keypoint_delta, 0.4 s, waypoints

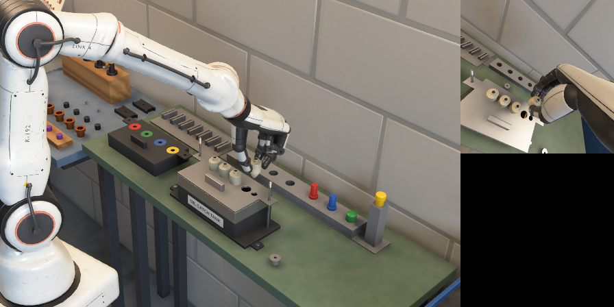R 77 903 1359, 2 100 1, 74 -2 67, 21, tips 22 46 176, 34 88 178, 9 88 178, -15 61 79, -31 60 72. Base. Camera 1059, 1 54 84, 100 -2 0

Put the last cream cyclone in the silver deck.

R483507483509500508486501488t502513496i499493498m500494498r500501500l501500500 B500500500
